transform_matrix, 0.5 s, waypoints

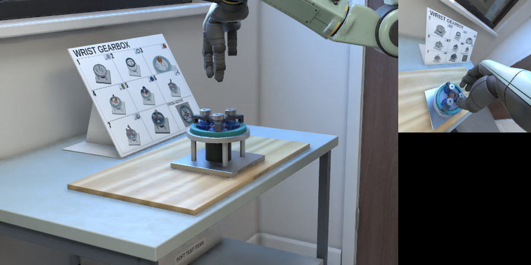R 457 150 235, 1 -1 -100, 73 -69 2, 29, tips 20 32 149, 31 80 150, 8 81 150, -13 48 79. Camera -422 1288 451, 62 -75 -24, -78 -63 -2
matrix: 0.687 0.727 0.012 0.457 0.727 -0.687 -0.013 0.150 -0.001 0.017 -1.000 0.235; gripper: 0.029; thumb: 0.020 0.032 0.149; index: 0.031 0.080 0.150; middle: 0.008 0.081 0.150; ring: -0.013 0.048 0.079

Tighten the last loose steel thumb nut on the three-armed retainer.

done
